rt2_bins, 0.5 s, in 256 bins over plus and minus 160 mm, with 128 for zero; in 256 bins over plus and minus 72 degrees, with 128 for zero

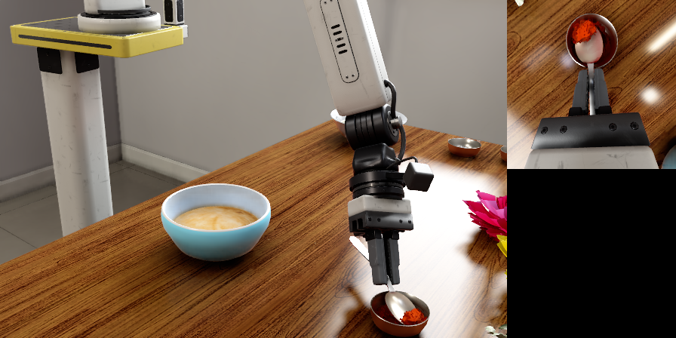R 638 -156 37, 33 -54 -77, -67 -71 21, 7. Camera 766 -730 404, -44 81 -38, 88 48 1

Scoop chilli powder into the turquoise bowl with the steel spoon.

0 123 128 128 128 99 128 255
